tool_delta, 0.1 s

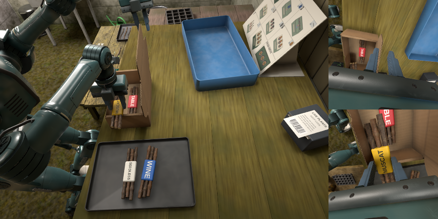R -211 540 455, -1 100 0, 100 1 5, 38. L -113 412 728, 11 99 -10, 99 -11 3, 22. Base. Camera 1515, -6 78 62, 100 8 0

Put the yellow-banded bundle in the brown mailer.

R555517501500500502497 L500500500500500500500 B500500500
